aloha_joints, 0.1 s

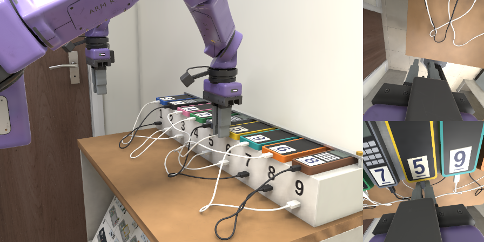R joints 121 13 42 82 -29 -72 64, 557 -98 116, 0 0 -100, 0 -100 0, 11. L joints 157 69 27 134 -46 -94 79, 368 273 173, 1 0 -100, 0 -100 0, 26. Torso joints 774. Base. Camera 73 -811 387, 45 85 -27, 88 -47 0
[2.748, 1.197, 0.469, 2.331, -0.795, -1.636, 1.381, 0.27, 2.114, 0.225, 0.727, 1.428, -0.504, -1.253, 1.120, 0.12, 0.774, 0.000, 0.000, 0.000]

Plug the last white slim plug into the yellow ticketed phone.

[2.733, 1.184, 0.477, 2.320, -0.795, -1.625, 1.373, 0.27, 2.093, 0.217, 0.730, 1.380, -0.504, -1.258, 1.100, 0.00, 0.774, 0.000, 0.000, 0.000]
